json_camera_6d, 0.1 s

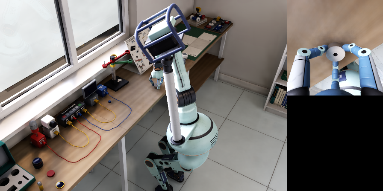R 103 -79 2140, 1 77 63, 94 21 -26, 41, tips 0 -28 145, 25 15 146, -24 15 145. Base. Camera 1309, 0 -78 -63
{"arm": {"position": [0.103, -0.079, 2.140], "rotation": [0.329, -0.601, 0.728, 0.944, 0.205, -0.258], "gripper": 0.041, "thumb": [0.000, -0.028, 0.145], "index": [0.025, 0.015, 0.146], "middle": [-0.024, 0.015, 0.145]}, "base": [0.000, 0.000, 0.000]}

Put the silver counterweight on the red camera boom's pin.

{"arm": {"position": [0.103, -0.090, 2.131], "rotation": [0.329, -0.601, 0.728, 0.944, 0.205, -0.258], "gripper": 0.026, "thumb": [0.000, 0.008, 0.124], "index": [-0.019, -0.011, 0.108], "middle": [0.020, -0.011, 0.108]}, "base": [0.000, 0.000, 0.000]}
